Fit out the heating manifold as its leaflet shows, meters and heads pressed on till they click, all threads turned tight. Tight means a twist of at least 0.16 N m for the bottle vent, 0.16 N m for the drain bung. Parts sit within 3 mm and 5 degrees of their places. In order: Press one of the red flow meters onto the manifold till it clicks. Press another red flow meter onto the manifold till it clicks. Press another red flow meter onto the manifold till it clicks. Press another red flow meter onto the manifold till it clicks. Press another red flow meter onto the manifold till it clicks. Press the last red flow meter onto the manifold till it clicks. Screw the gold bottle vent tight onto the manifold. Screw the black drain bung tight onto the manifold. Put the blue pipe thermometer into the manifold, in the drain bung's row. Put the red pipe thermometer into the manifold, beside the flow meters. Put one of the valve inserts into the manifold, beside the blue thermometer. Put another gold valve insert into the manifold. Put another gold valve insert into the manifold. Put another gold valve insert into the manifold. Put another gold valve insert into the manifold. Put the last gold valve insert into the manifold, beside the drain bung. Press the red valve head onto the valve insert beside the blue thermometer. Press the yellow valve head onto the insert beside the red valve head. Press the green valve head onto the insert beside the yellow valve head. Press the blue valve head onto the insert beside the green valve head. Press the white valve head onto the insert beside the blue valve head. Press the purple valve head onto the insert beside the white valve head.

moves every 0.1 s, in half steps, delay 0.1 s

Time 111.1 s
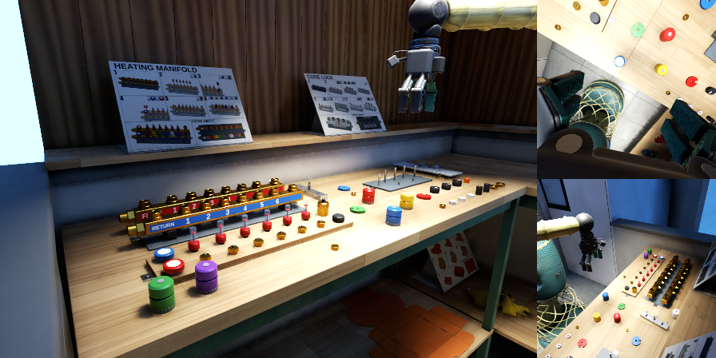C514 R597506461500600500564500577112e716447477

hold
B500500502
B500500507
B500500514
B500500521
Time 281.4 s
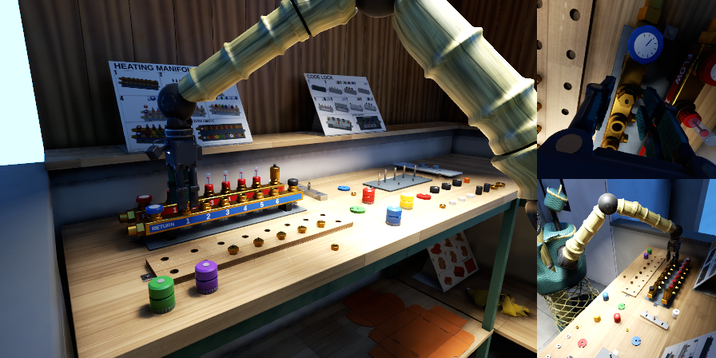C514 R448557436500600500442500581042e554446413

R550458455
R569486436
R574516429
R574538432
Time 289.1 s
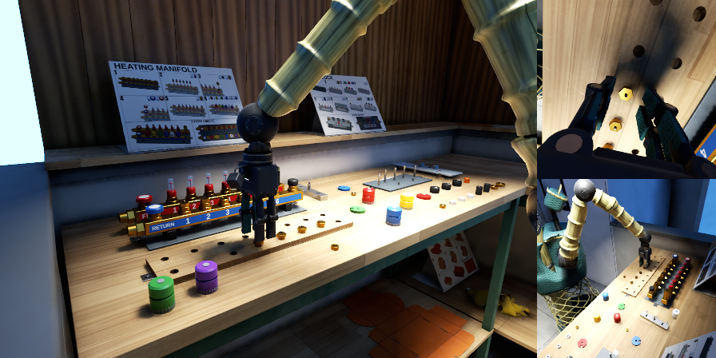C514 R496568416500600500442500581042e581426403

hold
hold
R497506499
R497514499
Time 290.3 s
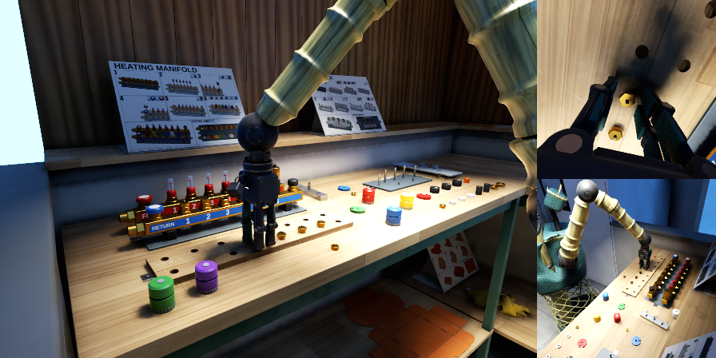C514 R495573416500600500442500581036e577428404

hold
hold
hold
R500496500
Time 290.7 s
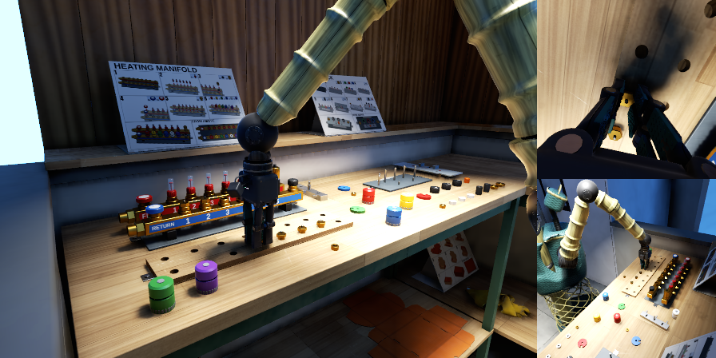C514 R495573416500600500442500581017e577428404

R500480500
R498462504
R481452527
R463452556
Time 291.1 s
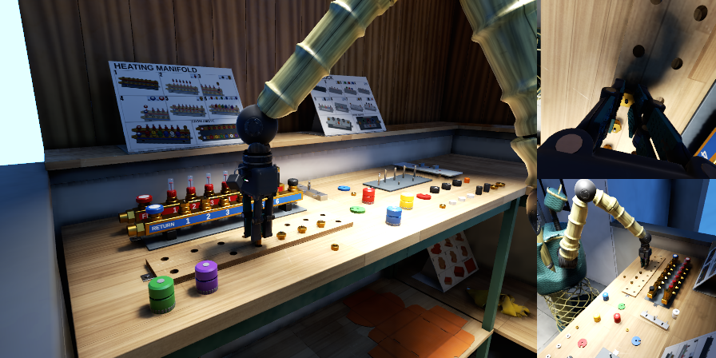C514 R495567417500600500442500581017e580427404

R451458575
R449460579
R449458579
R449460579
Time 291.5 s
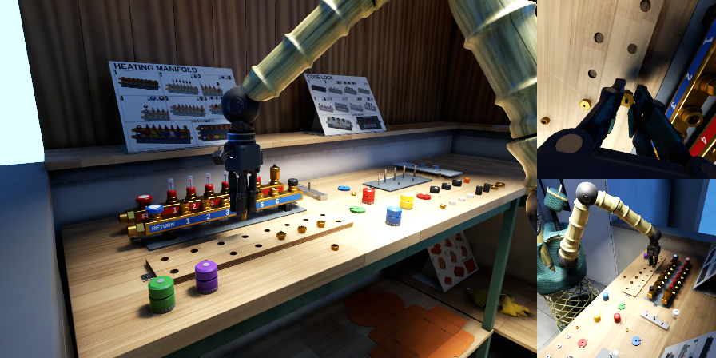C514 R484558432500600499442501581017e580429411

R448468577
R452474572
R462486557
R475500537
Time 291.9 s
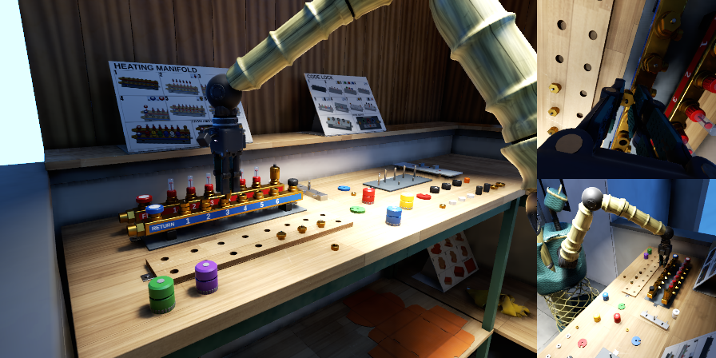C514 R473551449500600499442501581017e575435419

R488504519
hold
hold
hold
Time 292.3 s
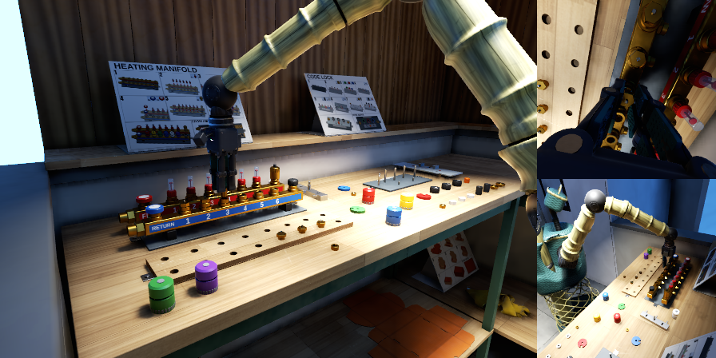C514 R471552452500600500442500581017e572438422

hold
hold
R500502500
R500506500
R500510500
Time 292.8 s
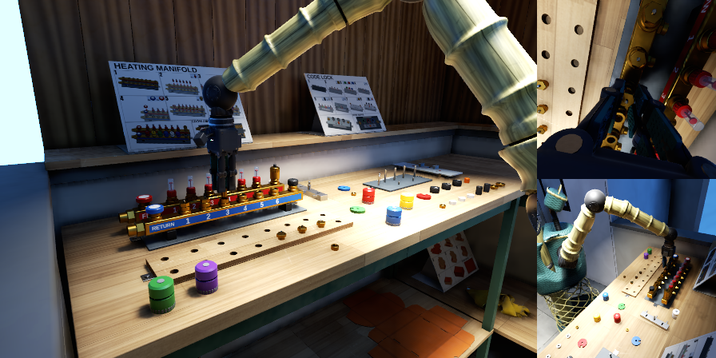C514 R471552452500600500442500581017e572438422

R500512500
R499514498
R501516497
R502516499
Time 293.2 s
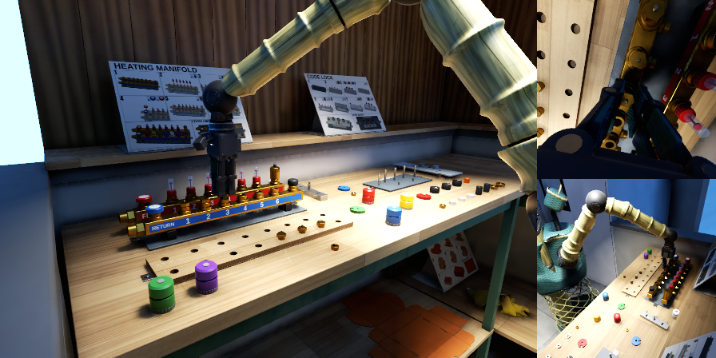C514 R471555452500600500442500581017e571438422

R502514499
hold
R499500498
hold
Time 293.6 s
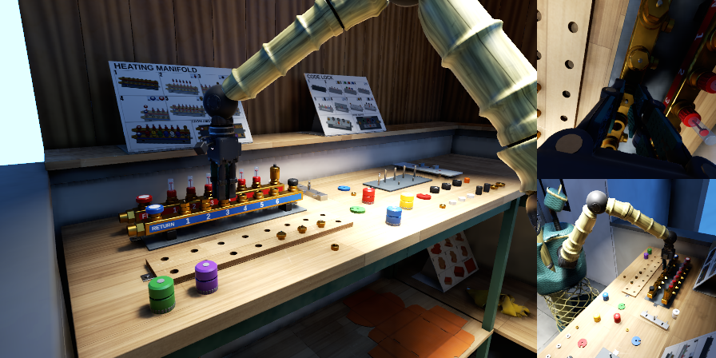C514 R471557452500600500442500581017e570439423

hold
hold
R502500499500500500525
hold
hold
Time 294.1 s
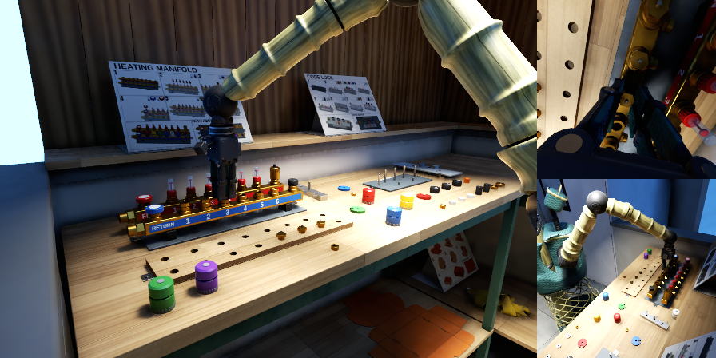C514 R471557452500600500442500581027e570439423

hold
R501482497
R506456494
R527446479
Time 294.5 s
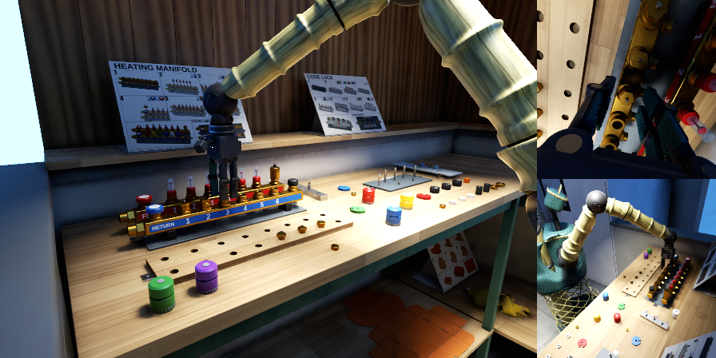C514 R471555452500600500442500581042e571439423

R556458458
R575488442
R582516438
R582538438
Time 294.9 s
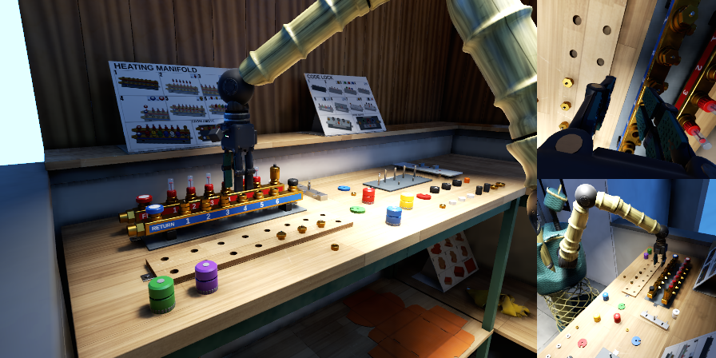C514 R484549443499600500442500581042e582431418

R580548442
R578550443
R574550445
R561548453
